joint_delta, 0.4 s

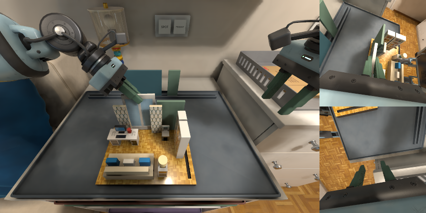R joints 155 59 -95 114 -65 103 -36, 430 -285 201, 0 0 -100, 100 6 0, 45. L joints -42 137 87 104 -51 62 -32, 487 64 164, -10 -66 -75, -99 0 13, 7. Torso joints 319. Base. Head 0 45. Camera 222 0 392, 71 0 -71, 0 -100 0

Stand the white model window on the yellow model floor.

R500500500499500500499500 L527477484579439444534497 B500500500
